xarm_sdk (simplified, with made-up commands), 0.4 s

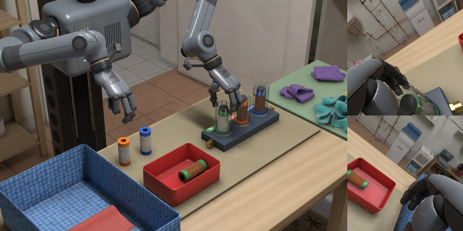R 537 -210 1077, 0 0 -100, 100 0 0, 49, tips 17 14 123, 26 79 125, 6 80 125, -13 40 67. L 599 159 979, 0 0 -100, -97 -23 0, 50, tips 17 -12 124, 26 -78 125, 6 -78 125, -13 -40 59. Base. Camera 1738 -1019 1990, -64 54 -54, 65 76 -1
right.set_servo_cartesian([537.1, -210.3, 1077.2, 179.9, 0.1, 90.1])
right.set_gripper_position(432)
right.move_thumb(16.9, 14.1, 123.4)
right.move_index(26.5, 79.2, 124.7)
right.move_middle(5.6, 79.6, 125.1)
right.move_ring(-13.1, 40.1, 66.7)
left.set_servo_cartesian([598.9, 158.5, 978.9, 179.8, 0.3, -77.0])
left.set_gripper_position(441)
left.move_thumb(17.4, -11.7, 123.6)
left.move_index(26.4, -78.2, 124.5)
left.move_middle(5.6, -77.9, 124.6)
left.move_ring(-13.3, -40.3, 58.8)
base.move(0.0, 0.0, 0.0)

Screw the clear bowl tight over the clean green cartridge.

right.set_servo_cartesian([535.5, -211.0, 1077.9, 179.8, 0.1, 90.1])
right.move_thumb(16.8, 14.3, 123.4)
right.move_index(26.8, 79.5, 124.7)
right.move_ring(-13.2, 40.1, 66.2)
left.set_servo_cartesian([596.9, 159.3, 979.6, 179.7, 0.2, -117.0])
left.set_gripper_position(308)
left.move_thumb(17.9, -32.1, 120.7)
left.move_index(25.4, -65.9, 122.7)
left.move_middle(5.6, -65.0, 121.4)
left.move_ring(-13.3, -41.3, 57.5)
